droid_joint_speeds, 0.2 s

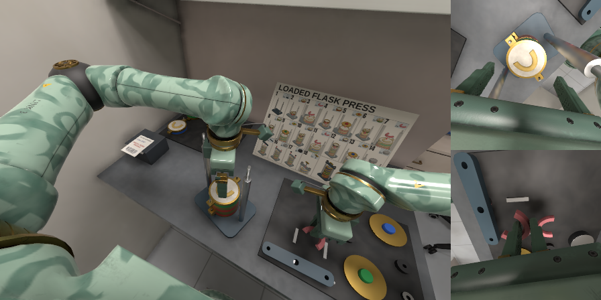R joints 101 33 -115 120 -121 82 -30, 373 -124 77, -1 -1 -100, 100 7 -1, 15. L joints 98 39 -90 125 127 -110 49, 372 134 180, 1 1 -100, -95 -31 -1, 102. Torso joints 359. Base. Camera 133 31 537, 64 27 -72, 39 -92 0

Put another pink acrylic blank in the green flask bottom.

[0.02, -0.11, 0.22, -0.13, 0.11, 0.21, 0.57, 0.91, 0.32, -0.04, 0.07, -0.25, 0.40, -0.13, -0.07, 0.08, 0.000, 0.000, 0.000, 0.00]
